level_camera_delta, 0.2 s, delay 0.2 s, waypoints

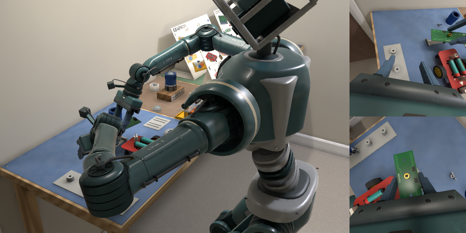R -209 646 1155, -39 87 -31, -60 1 80, 55. L -256 614 937, -38 74 56, 83 1 56, 66. Base. Camera 745, 0 47 88, 100 0 0

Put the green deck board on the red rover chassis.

R547466471504556497490 L500501500500500500500 B501500500
